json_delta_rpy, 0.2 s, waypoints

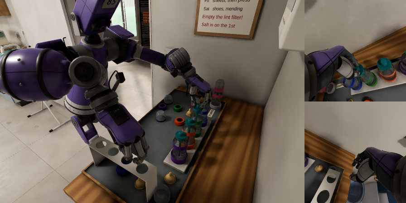R 528 -317 1144, 0 0 -100, 99 -17 0, 28, tips 15 26 124, 24 68 125, 6 68 125, -10 40 66. L 571 94 1076, 1 -1 -100, -98 -18 -1, 11, tips 15 -34 124, 24 -60 125, 6 -59 125, -10 -43 55. Base. Camera 733 -527 1477, -47 71 -53, 84 54 -2

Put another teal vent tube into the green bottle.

{"right": {"position": {"x": -0.1, "y": 0.2, "z": 0.1}, "grip": 0.28, "thumb": {"thumb_x": 0.1, "thumb_y": -0.8, "thumb_z": -0.2}, "index": {"index_x": 0.0, "index_y": -0.8, "index_z": 0.0}, "middle": {"middle_x": 0.0, "middle_y": 0.1, "middle_z": 0.0}, "ring": {"ring_x": 0.0, "ring_y": -0.4, "ring_z": 0.0}}, "left": {"position": {"x": -0.6, "y": 0.7, "z": -2.0}, "rotation": {"roll": -1.0, "pitch": -1.2, "yaw": 0.0}, "grip": 0.00, "thumb": {"thumb_x": 1.0, "thumb_y": -13.6, "thumb_z": -4.3}, "index": {"index_x": -1.3, "index_y": 7.8, "index_z": -2.5}, "middle": {"middle_x": -0.3, "middle_y": 6.9, "middle_z": -3.1}, "ring": {"ring_x": 0.0, "ring_y": 0.4, "ring_z": 0.2}}, "base": {"forward": -0.1, "left": 0.1, "turn_left": 0.0}}
